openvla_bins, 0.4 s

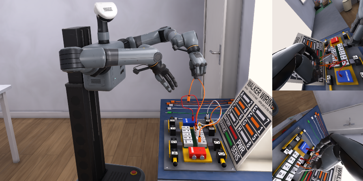R 163 -8 1241, 54 84 -4, 25 -11 96, 31, tips 17 23 124, 26 70 125, 6 71 125, -15 71 121. L 306 -61 1304, 5 95 30, -29 -27 92, 0, tips 18 -38 108, 24 -50 109, 6 -45 64, -14 -43 56. Base. Camera 623, -5 -95 -30

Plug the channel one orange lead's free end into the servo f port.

128 128 128 128 128 128 83 128 128 128 128 128 128 128 128 128 128 128 128 128 128 128 128 128 128 0 128 128 128 128 128 128 128 128 128 128 128 128 128 128 128
